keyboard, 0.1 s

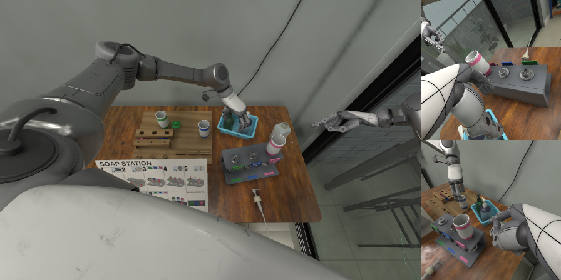R 451 546 355, -48 82 -32, -43 10 90, 0, tips 27 85 103, 30 114 134, 5 43 70, -11 40 63. L 104 623 477, 0 100 0, -85 0 53, 68, tips 12 -9 134, 26 -93 135, 7 -93 136, -11 -43 71. Base. Head 22 58. Camera 847, 0 85 53, 100 0 0

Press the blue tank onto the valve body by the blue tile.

L> a19 f8 w11
